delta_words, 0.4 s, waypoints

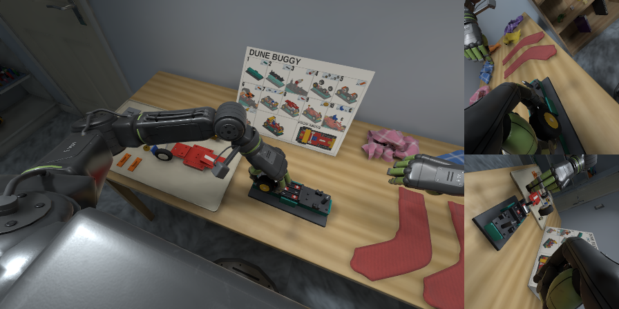R 419 466 245, 0 89 46, -94 -16 31, 0, tips 21 44 80, 17 48 124, 6 43 75, -10 40 66, -22 39 60. L 93 498 256, 3 100 6, -92 0 38, 43, tips 15 -18 124, 23 -76 125, 6 -76 125, -10 -43 56, -22 -42 51. Base. Head 22 55. Camera 625, 0 82 58, 100 0 0

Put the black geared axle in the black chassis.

R right 0t500500500i500500500m500500500r500500500l500500500 L right 3 down 6 away 5 tipaway 1 cw 3 close 15t499487498i499506500m500507498r500500500l501500501 B500500500
